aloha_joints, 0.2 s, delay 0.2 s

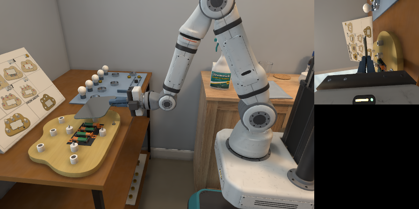R joints 5 22 142 -6 -67 91, 603 -27 876, 99 1 -12, -12 -1 -99, 3. Torso joints 320. Base. Camera 326 702 1261, 12 -88 -46, -99 -13 0
[0.090, 0.380, 2.480, -0.108, -1.174, 1.596, 0.03, 0.320, 0.000, 0.000, 0.000]

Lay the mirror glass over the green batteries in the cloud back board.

[-0.148, 0.407, 2.462, 0.141, -1.188, 1.530, 0.00, 0.320, 0.000, 0.000, 0.000]
